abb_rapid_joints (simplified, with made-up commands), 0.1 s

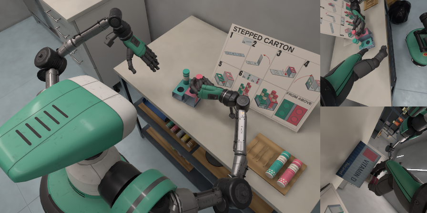R joints 68 32 -48 76 -44 64 13, 623 -1 102, 57 82 -6, -82 57 -3, 23, tips 15 28 124, 23 66 125, 6 66 125, -10 43 56, -22 42 51. L joints 110 63 -72 102 105 -96 -24, 489 259 162, -13 30 -94, -38 86 33, 62, tips 90 -72 73, 27 -144 97, 4 -153 102, -18 -144 98, -39 -125 83. Torso joints 146. Base. Camera 59 -368 878, 37 44 -82, 65 -75 -10
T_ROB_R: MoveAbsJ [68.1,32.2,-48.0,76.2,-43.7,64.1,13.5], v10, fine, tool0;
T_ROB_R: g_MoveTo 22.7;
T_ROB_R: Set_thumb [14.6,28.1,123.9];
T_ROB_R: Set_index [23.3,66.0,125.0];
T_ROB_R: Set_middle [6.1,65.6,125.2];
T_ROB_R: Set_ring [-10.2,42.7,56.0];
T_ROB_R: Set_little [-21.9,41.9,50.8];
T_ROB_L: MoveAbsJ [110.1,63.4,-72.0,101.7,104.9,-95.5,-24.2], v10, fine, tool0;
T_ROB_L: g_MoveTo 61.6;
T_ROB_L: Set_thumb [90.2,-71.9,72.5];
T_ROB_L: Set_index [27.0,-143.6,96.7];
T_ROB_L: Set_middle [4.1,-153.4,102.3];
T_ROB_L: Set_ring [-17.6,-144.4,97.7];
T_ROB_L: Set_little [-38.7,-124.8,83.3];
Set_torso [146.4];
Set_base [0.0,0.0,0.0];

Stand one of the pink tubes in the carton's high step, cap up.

T_ROB_R: MoveAbsJ [68.1,32.2,-48.1,76.1,-43.8,64.1,13.4], v20, fine, tool0;
T_ROB_R: g_MoveTo 9.7;
T_ROB_R: Set_thumb [15.6,28.1,123.9];
T_ROB_R: Set_index [23.3,66.0,126.0];
T_ROB_R: Set_middle [6.1,64.6,125.2];
T_ROB_R: Set_ring [-10.7,42.2,56.6];
T_ROB_R: Set_little [-21.5,41.9,50.7];
T_ROB_L: MoveAbsJ [110.1,63.3,-72.0,101.7,104.9,-95.5,-24.2], v10, fine, tool0;
T_ROB_L: g_MoveTo 61.8;
T_ROB_L: Set_thumb [90.2,-72.0,72.5];
T_ROB_L: Set_index [27.0,-143.9,96.1];
T_ROB_L: Set_ring [-17.7,-144.1,97.9];
T_ROB_L: Set_little [-38.7,-124.9,83.4];
Set_base [0.1,0.0,0.0];
